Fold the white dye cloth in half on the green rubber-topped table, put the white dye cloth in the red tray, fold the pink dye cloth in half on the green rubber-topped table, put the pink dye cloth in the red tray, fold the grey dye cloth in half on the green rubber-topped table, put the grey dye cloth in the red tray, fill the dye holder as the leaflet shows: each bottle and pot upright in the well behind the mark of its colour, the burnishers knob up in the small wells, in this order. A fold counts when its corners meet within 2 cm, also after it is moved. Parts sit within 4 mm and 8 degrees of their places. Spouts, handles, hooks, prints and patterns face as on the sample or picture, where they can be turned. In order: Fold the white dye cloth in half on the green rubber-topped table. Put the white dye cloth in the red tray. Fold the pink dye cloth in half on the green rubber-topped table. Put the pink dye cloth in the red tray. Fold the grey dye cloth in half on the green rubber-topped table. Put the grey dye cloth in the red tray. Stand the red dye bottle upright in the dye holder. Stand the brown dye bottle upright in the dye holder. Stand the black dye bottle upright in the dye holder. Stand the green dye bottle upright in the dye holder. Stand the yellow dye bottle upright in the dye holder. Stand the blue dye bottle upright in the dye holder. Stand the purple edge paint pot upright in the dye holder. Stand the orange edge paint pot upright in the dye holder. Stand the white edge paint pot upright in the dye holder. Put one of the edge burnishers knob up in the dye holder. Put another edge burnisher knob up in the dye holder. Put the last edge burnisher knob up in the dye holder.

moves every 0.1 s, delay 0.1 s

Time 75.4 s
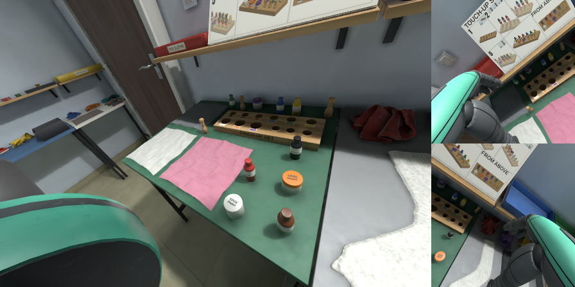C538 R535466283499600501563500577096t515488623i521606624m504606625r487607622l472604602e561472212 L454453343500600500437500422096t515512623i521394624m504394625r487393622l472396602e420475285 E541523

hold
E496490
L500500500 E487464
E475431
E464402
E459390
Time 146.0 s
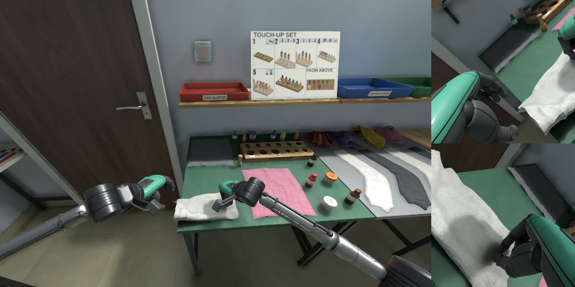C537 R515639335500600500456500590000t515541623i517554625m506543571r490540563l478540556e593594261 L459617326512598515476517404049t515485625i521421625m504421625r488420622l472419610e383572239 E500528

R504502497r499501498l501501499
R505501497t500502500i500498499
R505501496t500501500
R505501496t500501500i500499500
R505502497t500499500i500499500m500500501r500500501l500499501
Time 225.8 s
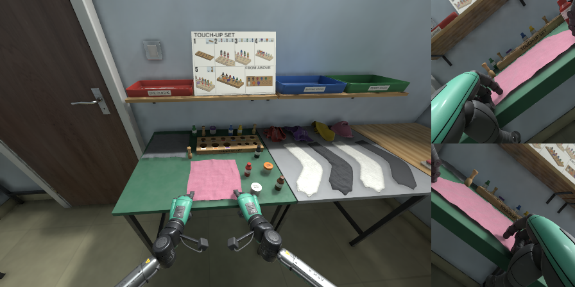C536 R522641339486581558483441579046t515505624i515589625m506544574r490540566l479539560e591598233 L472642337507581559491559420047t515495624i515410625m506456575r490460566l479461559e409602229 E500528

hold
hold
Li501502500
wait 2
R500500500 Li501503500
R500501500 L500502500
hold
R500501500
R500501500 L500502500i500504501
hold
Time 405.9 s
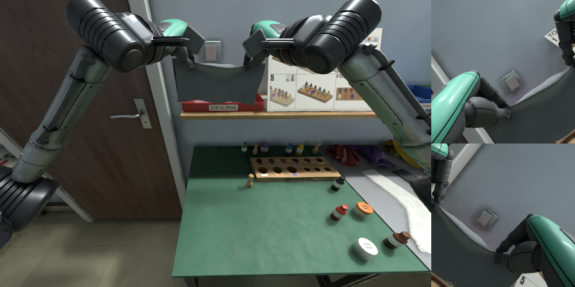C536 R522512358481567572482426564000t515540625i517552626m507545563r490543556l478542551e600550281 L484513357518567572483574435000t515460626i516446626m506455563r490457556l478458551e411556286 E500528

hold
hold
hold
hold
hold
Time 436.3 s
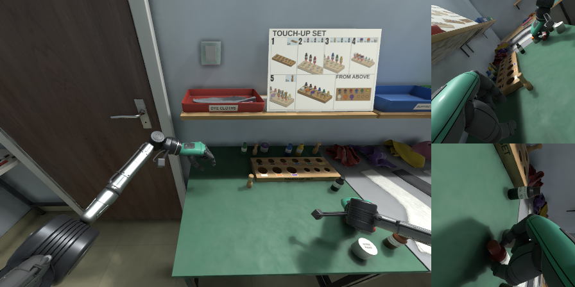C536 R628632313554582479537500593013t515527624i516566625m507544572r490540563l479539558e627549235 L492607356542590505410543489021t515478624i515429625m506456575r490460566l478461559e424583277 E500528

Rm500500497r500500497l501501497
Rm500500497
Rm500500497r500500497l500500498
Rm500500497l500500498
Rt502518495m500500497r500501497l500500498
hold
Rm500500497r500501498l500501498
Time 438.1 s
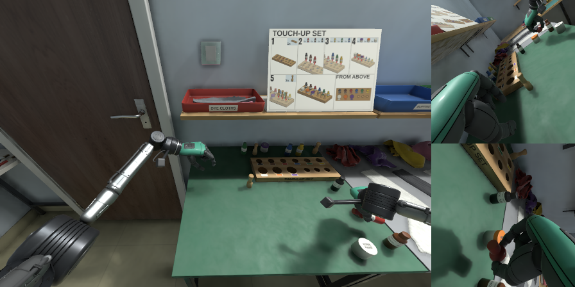C536 R626616313548586481536500593013t515527624i516566625m507545563r490542556l478542551e629538229 L492607356542590505410543489021t515478624i515429625m506456575r490460566l478461559e424583277 E500528

R494482506505502510500
R492482509505503512500
R491482511505503512500
R490483514506503512500
R488484516506503512500
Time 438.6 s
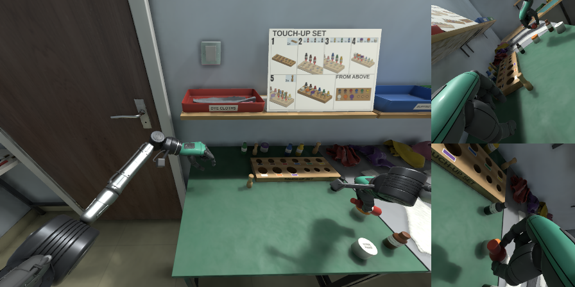C536 R621607318530595487540499591013t515527624i516566625m507545563r490542556l478542551e629534226 L492607356542590505410543489021t515478624i515429625m506456575r490460566l478461559e424583277 E500528

R487486517506502513500
R486487518506502513500
R487488519506503512500
R487489520506503512500
R487491520506503512500t503519494i502482494r500501499
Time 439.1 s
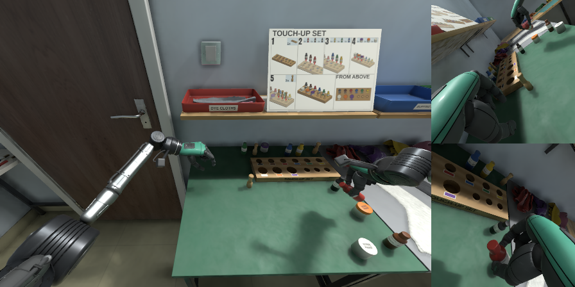C536 R614600328507600497545499589013t515527624i516566625m507545563r490542556l478542551e629536229 L492607356542590505410543489021t515478624i515429625m506456575r490460566l478461559e424583277 E500528

R488493520506502512500
R489496520506502512500
R490498519506503512500
R490500519507503511500
R492501519507503511500
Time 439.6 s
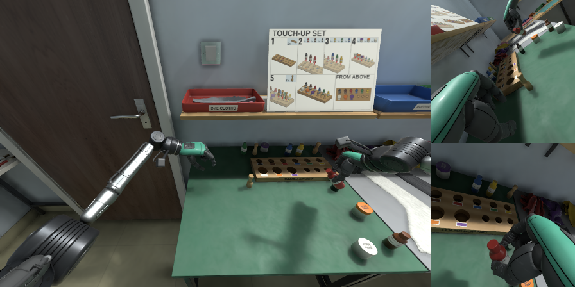C536 R607598338487599507549500587013t516528624i516566625m507545563r490543556l478542551e629539232 L492607356542590505410543489021t515478624i515429625m506456575r490460566l478461559e424583277 E500528

R492502519507504511500
R492502520508504511500
R491503521508503511500
R492504522507503511500e497508512
R492504522507504510500
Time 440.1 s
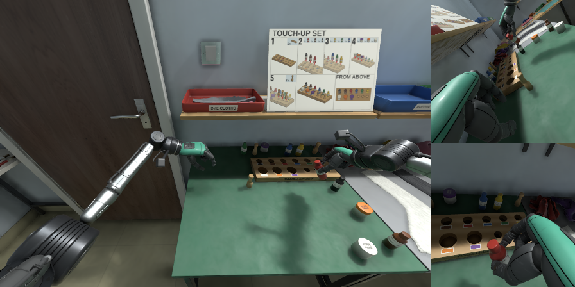C536 R601599350467592522554500584013t516528624i516566625m507545563r490543556l478542551e627544238 L492607356542590505410543489021t515478624i515429625m506456575r490460566l478461559e424583277 E500528

R493503523508504510500
R493506522508504511500
R493506523508504511500
R493506522508503511500
R494506522507503511500
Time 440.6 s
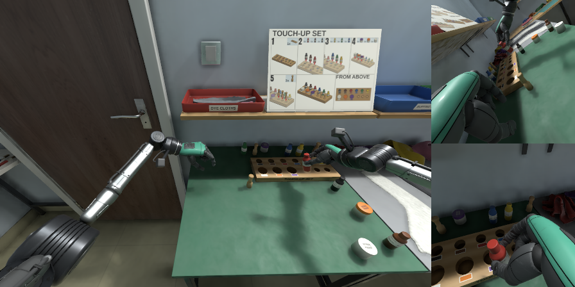C536 R597601363452580537560499580013t516528624i516566625m507545563r490543556l478542551e625551244 L492607356542590505410543489021t515478624i515429625m506456575r490460566l478461559e424583277 E500528

R494506522507504510500
R494506522507504508500
R494507521505503506500
R495508521504503505500
R495509522504503504500e488512517
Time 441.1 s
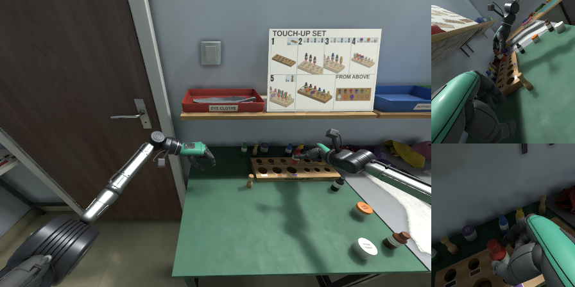C536 R594605375443567547564501577013t516528624i516566625m507545563r490543556l478542551e620559252 L492607356542590505410543489021t515478624i515429625m506456575r490460566l478461559e424583277 E500528

R495510521504503504500
R496509520504503504500
R497510517503502503500
R498508514503502503500
R499506511
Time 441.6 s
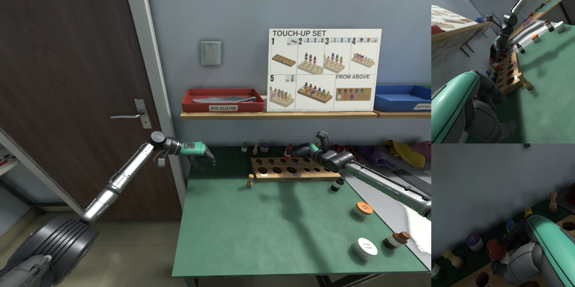C536 R591609385440560553567501574013t516528624i516566625m507545563r490543556l478542551e614564258 L492607356542590505410543489021t515478624i515429625m506456575r490460566l478461559e424583277 E500528

R500504507501501501500
R499502504501501501500t501519495
R500500502
hold
hold
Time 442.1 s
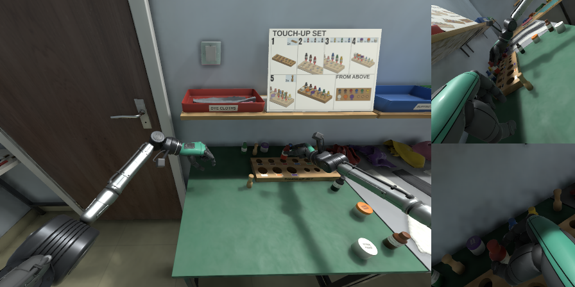C536 R591612389440557556568501573013t516527624i516566625m507545563r490543556l478542551e611567261 L492607356542590505410543489021t515478624i515429625m506456575r490460566l478461559e424583277 E500528

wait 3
R500500500
R500501500
R501502500
R501504500
R501505500
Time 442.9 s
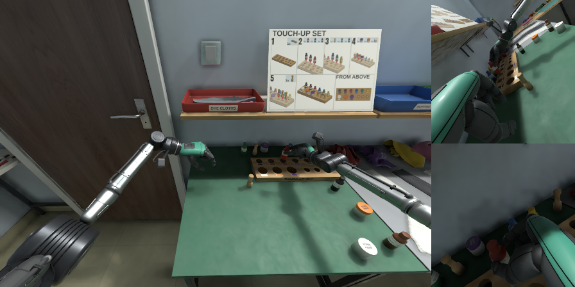C536 R591612389440557556568500573013t515527624i516566625m507545563r490543556l478542551e611567262 L492607356542590505410543489021t515478624i515429625m506456575r490460566l478461559e424583277 E500528

R501505500499500501500
R502505500
R502503500
R501504500
R501503500
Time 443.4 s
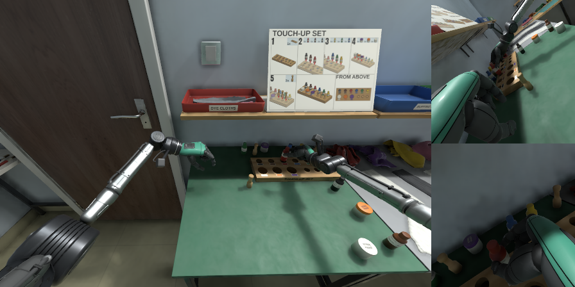C536 R592615389439557555568502573013t515527624i516566625m507545563r490543556l478542551e610567263 L492607356542590505410543489021t515478624i515429625m506456575r490460566l478461559e424583277 E500528

R501502500
hold
R500500500
hold
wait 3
R500500499499500501500
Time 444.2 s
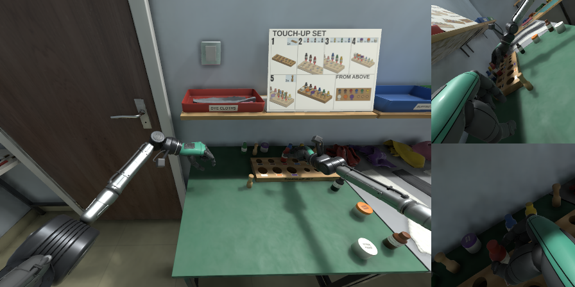C536 R592616389439557555568502573013t515527624i516566625m507545563r490543556l478542551e610567263 L492607356542590505410543489021t515478624i515429625m506456575r490460566l478461559e424583277 E500528

R500501499
R500502500
R499503500
R500504500
R500505500
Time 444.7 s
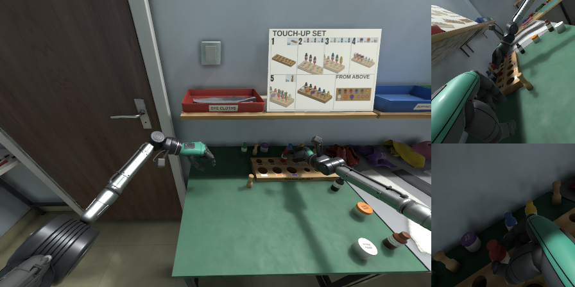C536 R592618389439557555568503573013t515527624i516566625m507545563r490543556l478542551e609567263 L492607356542590505410543489021t515478624i515429625m506456575r490460566l478461559e424583277 E500528

R500505500
R500505499
R500505499
R500505500
R500505500
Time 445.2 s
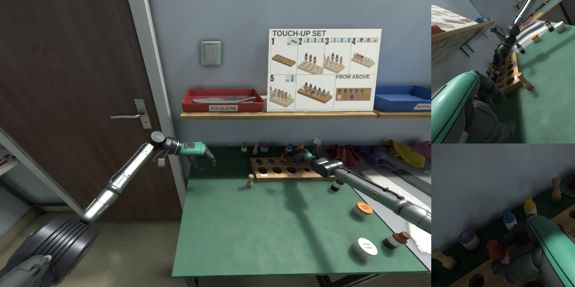C536 R592620389439557555568503573013t515528624i516566625m507545563r490543556l478542551e609568264 L492607356542590505410543489021t515478624i515429625m506456575r490460566l478461559e424583277 E500528

R500504500
R500505499
R500504500t501519494i502483495
R500504500
R500500500
